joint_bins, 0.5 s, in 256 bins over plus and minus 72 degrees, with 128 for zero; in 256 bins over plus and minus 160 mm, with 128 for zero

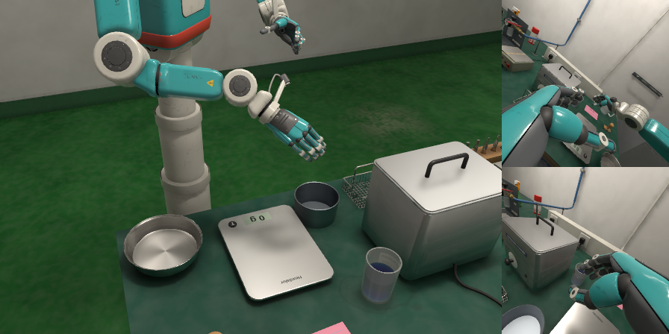R joints 12 31 -28 88 -1 -33 82, 403 -163 226, 42 41 -81, 84 -50 18, 26, tips 11 18 81, 14 52 83, 3 54 83, -8 53 80, -19 54 72. L joints 4 56 -47 120 15 6 117, 257 34 340, -3 -100 -4, -99 2 14, 63, tips 10 8 81, 14 -69 82, 3 -70 83, -8 -70 80, -19 -69 68. Torso joints 593. Camera 579 -795 641, -35 74 -58, 91 42 0

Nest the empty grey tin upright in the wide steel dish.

140 121 119 115 126 124 124 123 128 128 128 128 127 128 128 128 128 128 128 128 128 128 128 127 128 128 128 128 128 128 255 128 128 128 128 128 128 128 128 128 128 128 128 128 128 128 128
